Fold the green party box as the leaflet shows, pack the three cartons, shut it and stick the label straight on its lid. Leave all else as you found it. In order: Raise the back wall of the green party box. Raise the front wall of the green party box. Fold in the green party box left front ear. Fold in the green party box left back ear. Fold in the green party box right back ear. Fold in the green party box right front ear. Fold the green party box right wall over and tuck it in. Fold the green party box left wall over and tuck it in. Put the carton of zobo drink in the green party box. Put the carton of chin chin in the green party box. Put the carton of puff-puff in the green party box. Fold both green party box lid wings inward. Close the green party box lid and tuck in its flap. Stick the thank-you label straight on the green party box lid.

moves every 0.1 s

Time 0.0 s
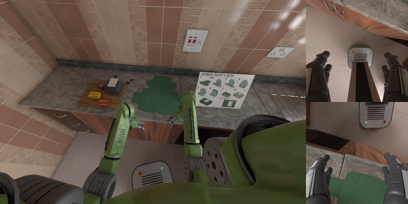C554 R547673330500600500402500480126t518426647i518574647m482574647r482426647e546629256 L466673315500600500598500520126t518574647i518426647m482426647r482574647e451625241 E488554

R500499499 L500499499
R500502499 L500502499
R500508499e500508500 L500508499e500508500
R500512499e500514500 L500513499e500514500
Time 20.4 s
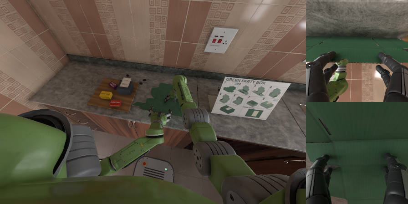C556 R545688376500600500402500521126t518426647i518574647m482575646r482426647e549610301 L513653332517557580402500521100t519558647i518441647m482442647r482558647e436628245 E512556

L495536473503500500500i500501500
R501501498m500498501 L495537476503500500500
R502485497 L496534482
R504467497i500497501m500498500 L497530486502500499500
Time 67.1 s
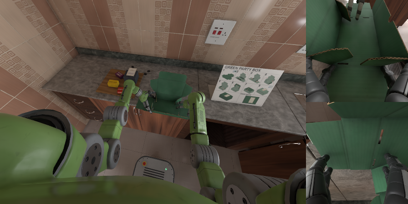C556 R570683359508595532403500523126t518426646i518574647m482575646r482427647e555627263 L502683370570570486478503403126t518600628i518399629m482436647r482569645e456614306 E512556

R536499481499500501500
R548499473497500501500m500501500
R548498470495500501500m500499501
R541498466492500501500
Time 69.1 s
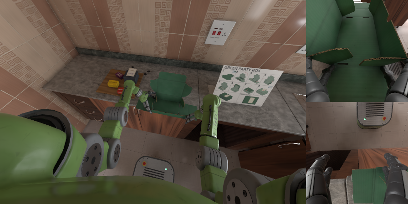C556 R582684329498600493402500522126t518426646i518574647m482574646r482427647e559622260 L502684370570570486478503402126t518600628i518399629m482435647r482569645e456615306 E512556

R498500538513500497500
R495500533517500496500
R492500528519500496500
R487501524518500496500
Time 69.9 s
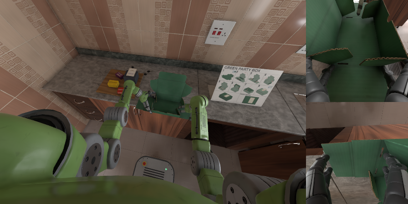C556 R569684349506596526403500523126t518426646i518572647m482575646r482427647e554628257 L502684370570570486478503402126t518600628i518399629m482435647r482569645e456615306 E512556

R481500500498500501500
R491500499i500503499
R497501499
hold
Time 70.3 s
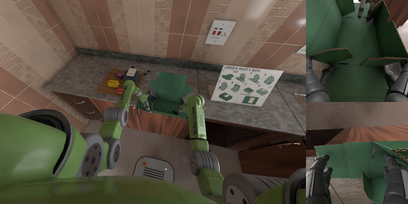C556 R565684349506597525403500523126t518426646i518573647m482575647r482427647e553628257 L502684370570570486478503402126t518600628i518399629m482435647r482569645e456615306 E512556

Ri500503499
hold
R505500502495500501500t500505500i500497499m500495500r500504499
R518501506483500504500t500511500i500490500m500489500r500509500
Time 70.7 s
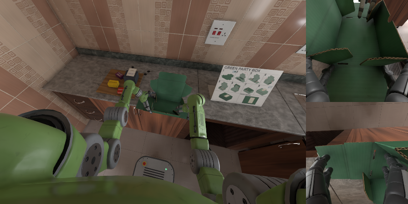C556 R567684349505598520403500523126t518429647i518572647m482571647r482429647e554627259 L502684370570570486478503402126t518600628i518398629m482435647r482569645e456615307 E512556

R532499509476500505500t500512500i500488500m500488500r500511500
R541495505483500504500t500510500i500489500m500489500r500511500
R539493499494505501500t500507500i500489500m500489500r500511500
R525493496500518499500t500505500i500489500m500489500r500511500
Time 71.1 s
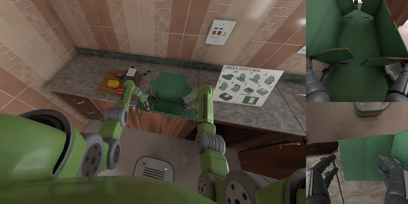C556 R581682349500600500404500528099t518442647i518557647m482557647r482443647e561619274 L501684370570570486478503402126t518600628i518399629m482436647r482570645e455615305 E512556

R511491498502531497500t500505500i500496500m500496500r500504500
R502492499502538496500t500505500i500496500m500496500r500504500
R499492500503539496500t500498500i500497500m500497500r500503500
R498491499503539496500t500506501i500482500m500482500r500518500
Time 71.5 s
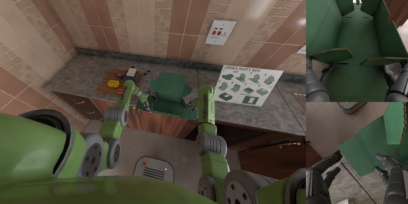C556 R583679349506600502431502572090t518445647i518551647m482551647r482449647e561617273 L502684370570570486478503402126t518600628i518398629m482435647r482569645e456615306 E512556

R498492498502539497500t500501500i500498500m500499500r500502500
R497494496503539497500t500504500i500496500m500497500r500503500
R497496494504538497500t500501499i500507499m500507499r500492499
R495497492505538497500r500495499
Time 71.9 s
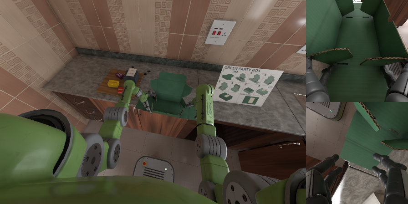C556 R581676347512599503479500598082t518449647i518547647m482548647r482452647e559616271 L502684370570570486478503402126t518600628i518398629m482435647r482569645e456615306 E512556

R495498491507538497500e494503486
R495501489508538497500i500502500m500502500e493506483
R495503487508538497500
R495503487508538498500
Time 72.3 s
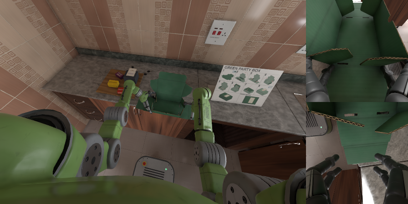C556 R579676342518598505532489594085t518450646i518551646m482550646r482449646e556617264 L502684370570570486478503402126t518600628i518398629m482435646r482569645e456615306 E512556

R495504486508538498500
R495505484508538498500
R496507483509538498500
R498507483511537500500
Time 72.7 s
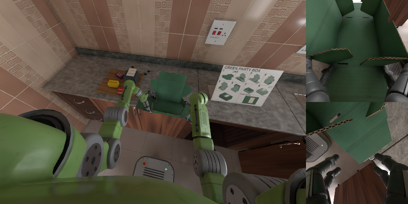C556 R578678336524597507575477562085t518450646i518551647m482550647r482449646e554617257 L502684370570570486478503402126t518600628i518398629m482435646r482569645e456615306 E512556

R498508482514536502500
R499508480515535502500
R499509479515535502500
R500510479516535502500
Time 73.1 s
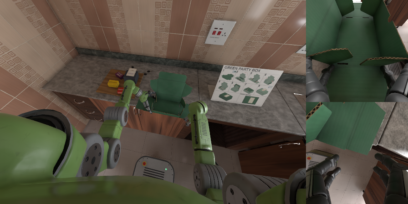C556 R577681328527595515595472512085t518450646i518551647m482550647r482449646e552618244 L502684370570570486478503402126t518600628i518398629m482434646r482569645e456615307 E512556

R500511479516536502500
R500512479515536502500
R500512481516534502500
R500514485517528502500
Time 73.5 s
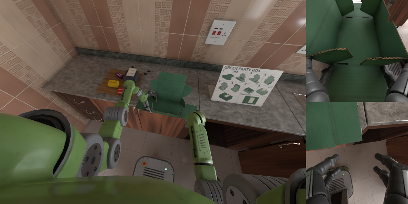C556 R577686320533592522589478460085t518450646i518551647m482550647r482449646e551619232 L502684370570570486478503402126t518600628i518398629m482434646r482569645e456615307 E512556

R499517490520519501500
R498523496525508498500
R498526501529498496500
R498526504529494495500
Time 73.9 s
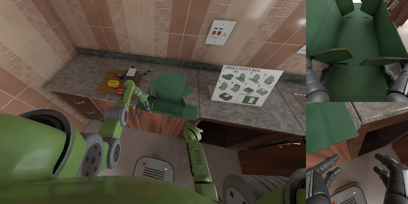C556 R577695319537579549584493446085t518450646i518551647m482550647r482449646e550623217 L502684370570570486478503402126t518600628i518398629m482434646r482568645e456615307 E512556

R499521508525494495500
R500514513516496497500
R502507519
R505502523
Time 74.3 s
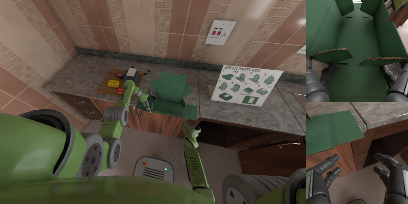C556 R577699325538567564586500449085t518450646i518551647m482550647r482449646e550628213 L502684370570570486478503403126t518600628i518398629m482434646r482568645e456615307 E512556

R505499523500499500500
R503493516
R502488508499498499500
R502482505497494495500
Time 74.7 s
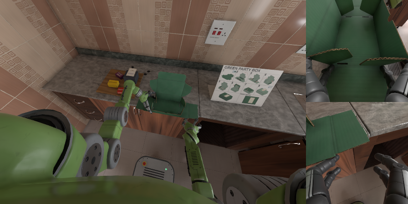C556 R578696330537567564587499451084t518450646i518551647m482550647r482449646e550628218 L502684370570570486479503402126t518600628i518398629m482434646r482568645e456615306 E512556

R503478505494490490500 Li500501501
R504476507492486486500
R504476508491484484500t500498500
R503476509490483483500 Li500503502
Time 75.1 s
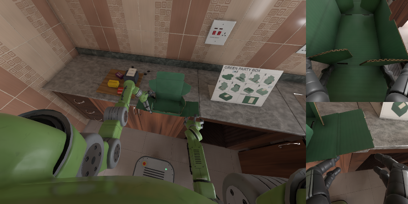C556 R580687332537567564593476471084t518451647i518551647m482550647r482449646e550625218 L502684370571569486479502402126t518600628i518397628m482434646r482568645e456615307 E512556

R501476510490482483500t500497500
R499477512491480483500
R497478514492478484500
R495479516492476484500t501497500
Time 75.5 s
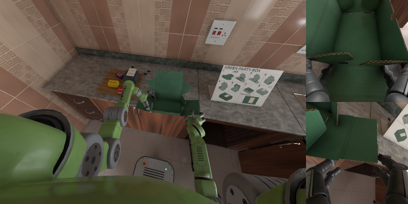C556 R579678337534567566588452503084t518451647i518551647m482550647r482449646e550623220 L501683370572568487480502402126t518600627i518398629m482434646r482568645e455615306 E512556

R493480517492476484500
R491481518493477485500 Li500503502
R488483519494478485500
R485484520495478485500
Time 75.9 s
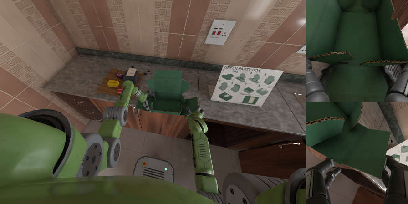C556 R576673342528567569568435535090t517449647i518555646m482550647r482449646e549621223 L501683371573567487481501402126t518600627i518398629m482434646r482569645e454615307 E512556

R481486521495477485500t502498499i500496501
R480488520495477485500i500494501
R479490520495478485500t503502500i500494501
R478494519495478484500t502505500i500495500
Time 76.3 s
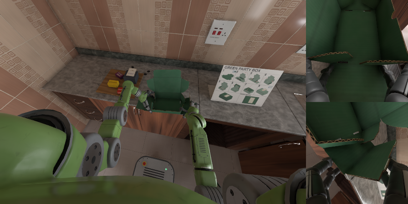C556 R569670349520567571535427559092t518443646i518551646m482550647r482449646e550621227 L501683371573567487482501402126t518600627i518398629m482432646r482568646e455615307 E512556

R479499517496480485500t502505501i500496501
R485506513498487490500t500509501i500494500m500494500r500506500
R490510509500494496500t500514501i500490500m500488500r500512500
R495507505500498500500t500517501i500485500m500484500r500516500
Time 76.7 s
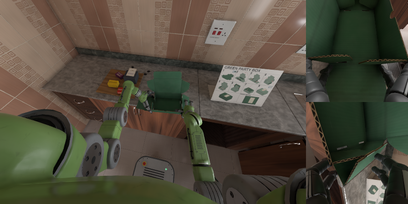C556 R564673352517567572514426565091t517443646i518550646m482543647r482457646e551623231 L501684371572568488482502402126t518600627i518399629m482430645r482565646e455615306 E512556

R496502504500500501500t501514501i500489500m500491500r500509500 Lm500507502r500496501
Rt501510501i500492500m500500501r500500501 Li500501501r500497501
Rt501508501i500494500m500506500r500494500 Li500503502m500506502r500496501
Rt501507501i500495500m500508500r500493500
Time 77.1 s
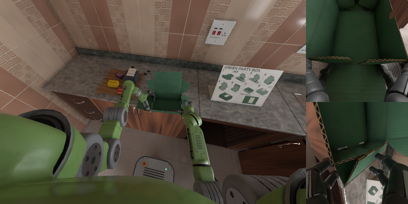C556 R564673352517567572513426566092t517443646i518551646m482541647r482459647e551623231 L501684371572569488482502402126t518600627i518399629m482430645r482565646e455615306 E512556

Rt501507501i500497501m500507500r500493500 Lt500495507i500508507
Rt501507501m500505500 Lt500482515i500509508
Rt501506501i500498501m500504500r500496500 Lt500479515
Ri499498500 Lt501475515
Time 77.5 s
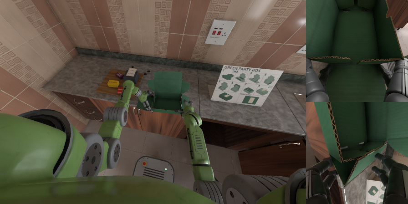C556 R564673352517567572513426566093t517442646i518551647m482547647r482453647e551623231 L501684371572569487481501402126t518586640i518397628m482429645r482564646e455615306 E512556

Ri499498500m500502500r500498500 Lt502474513
Ri499499500 Lt502473511
R497498503i499499500m500501500 Lt502478509
Ri499498500r500499500
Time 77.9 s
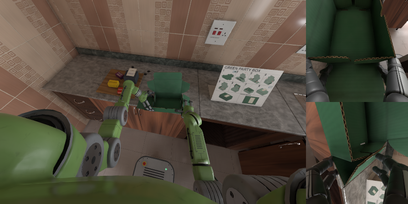C556 R564673353517567572514426565093t517443646i518552646m482548647r482452647e551623231 L501684370572568486479501402126t519574647i518396627m482429645r482561647e455615307 E512556

hold
Ri499497500
Ri499495501m500499500r500501500
Rt501506501i499495501m500498500r500502500
Rt501507501i499494501r500503500
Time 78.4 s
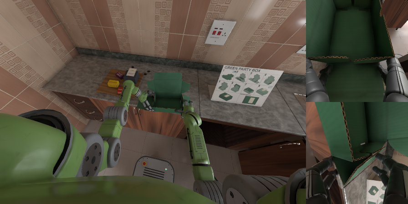C556 R564673353517567572514426565093t517443646i518552647m482547647r482453647e551623231 L501684370572568486479501402126t520573648i518396627m482429645r482560647e455615307 E512556

Ri499494500m500498500 Lt500509496i500501501
Ri499495500m500499500r500501500 Lt500515491i500501502
Rt501506501i499496500m500501500r500499500 Lt500518488i500502503
Ri499497500 Lt500517487i500505505
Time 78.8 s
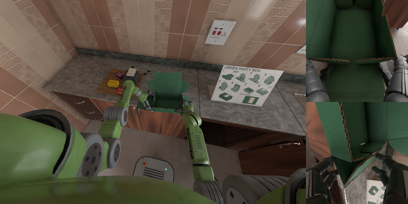C556 R564673353517567572514426565093t517443646i518552647m482546647r482454647e551623231 L501684371571569487480501402126t520589638i518393625m482430646r482562647e455615307 E512556

Rt501505500i499497500m500502500r500498500 Lt500504496i500509508
Ri499497500 Lt500496503
Lt500493506i500507507
Rm500501500r500499500
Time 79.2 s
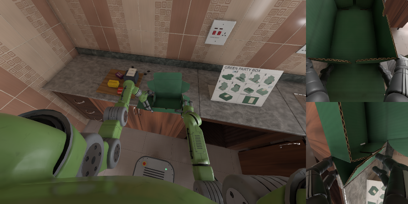C556 R564673353517567572514426565093t518443646i518552646m482548647r482453647e551623231 L501684371571569487480502402126t520588639i518395627m482431646r482562647e455615306 E512556

Rr500499500
Ri499498501
hold
Rt501506501i499497501
Rt501507501i499494500m500498500r500502500
R501500501500502502500t501509501i499491500m500495500r500505500
R509503499499506503500i499491500
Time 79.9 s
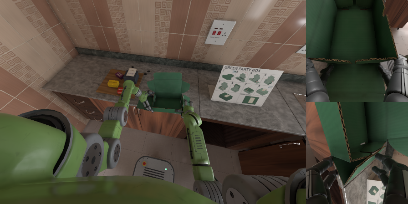C556 R565673353517567572515426565091t518444646i518551647m482546647r482455647e551623231 L501684371571569487480502402126t520588640i518394626m482431646r482562647e455615306 E512556

R516505496498509504500t501508501i499494500m500498500r500502500
R520506495497511504500t500506501i499497501m500501500r500499500 Lt500499501i500502502
R521506494497511504500t500504500i499500500m500503500r500497500 Li500500499
R520506495497511504500t500502500i499501500 Li500499498
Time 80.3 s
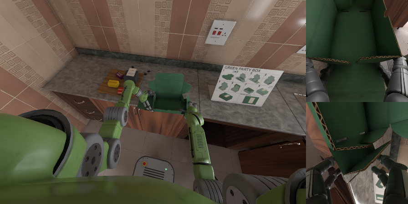C556 R573676350524570567529429564085t518448647i518549647m482546647r482454647e551623232 L502684370571569487480502402126t520587640i518395627m482431646r482562647e456615306 E512556

R519505496497511505500i499500500m500503500r500497500 Lt500497501i500500499
R518504496497511505500 Lt500496501i500501501m500506502
R516503497498509504500i500501500 Lt500498500
R510503498498506502500r500499500
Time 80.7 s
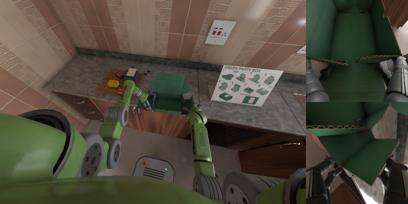C556 R579678349528574561542433562085t519448646i518549647m482548647r482452647e551623234 L502684370570570486479502402126t519584641i518395627m482430646r482562647e456615306 E512556

Rm500501500 Lt500502499i500501502
Li500504504
Rr500499500 Li500505505
R500499500 Lt500501500i500507507
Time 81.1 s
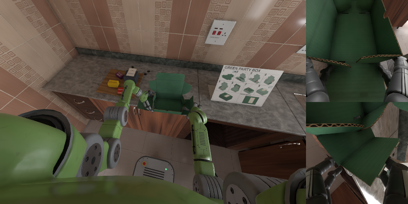C556 R580678348528574560543434562086t519448647i518550647m482548647r482452647e551623235 L502684370570570486479502402126t519586640i518395627m482431646r482562647e456615306 E512556

Li500507507
R500498500 Li500509508
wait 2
Rt500501500
hold
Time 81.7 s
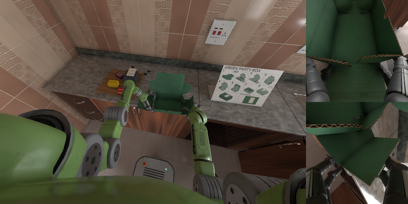C556 R580677348529574560542434562086t518447646i518550647m482548647r482452647e551623235 L502684371571569487480502402126t519587640i518396628m482432646r482563646e456615306 E512556

hold
R498498501499493497500t500511500i500487499m500487499r500514499
R496497503497485492500t500523499i500469497m500470496r500530496
R494496504496481489500t500534495i500455489m500455488r500545488
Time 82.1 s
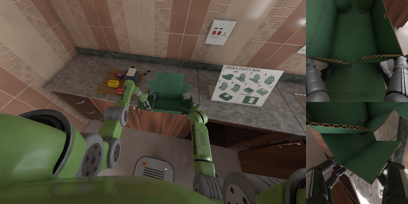C556 R578677349526574562529433568056t518459646i518532646m482530645r482470645e551623235 L502683371571569487480502402126t519587640i518396628m482432646r482563646e456615306 E512556

R493495504495482489500t500529495i500463490m500464489r500536489 Lt500499501i500500499
R492493504496484489500t500531491i500468487m500471488r500529488 Lt500496502i500498497
R491493504498485490500t500522495i500480494m500492499r500508499 Lt500492503i500499499
R490494503499486492500t500513498i500488497m500503504r500497504 Lt500492503i500503502m500506502
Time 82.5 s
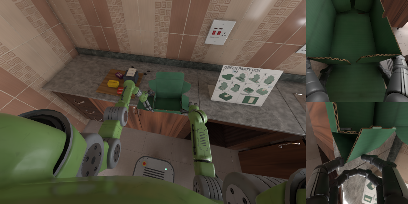C556 R575674351523572565502433574023t518478644i518517643m482506639r482494639e551623235 L501684371571569487480501402126t519582642i518393625m482430645r482562647e455615307 E512556

R489494503499487493500t500503500i500497500m500508505r500492505 Lt501492503i500502502m500507502r500500501
R489494504498487493500t500499501i500500501m500510504r500490504 Lt501494503i500506506m500508503r500501500
R489494504498487492500t500497502i500503502m500511504r500489504
R490494504499487492500t500500502i500501503m500505503r500495503 Lt499508497i500502502
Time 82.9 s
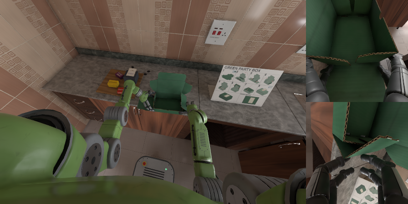C556 R571671352519571568482434573025t518477645i518517644m482517644r482484644e551622233 L502684370570570486479502402126t520578644i518396628m482430646r482562647e456615306 E512556

R489494504499488493500t500487502i500519504m500520503r500480503 Lt498510496i500503503
R492496503499491495500t500493501i500515503m500513502r500487502 Lt497510495
R496499502499496498500t500487500i500521501m500516501r500484501 Lt499503498m500507502
R499501500t500487499i500519499m500511500r500489500 Lt501500500m500506502
